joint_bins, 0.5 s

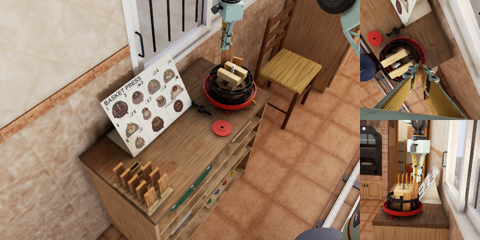R joints 15 54 59 0 67 -68, 998 -250 1115, 0 0 -100, 80 -60 0, 11. Torso joints 216. Camera 375 819 2051, 41 -47 -78, -77 -64 -1

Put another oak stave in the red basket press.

128 135 138 127 109 129 0 128
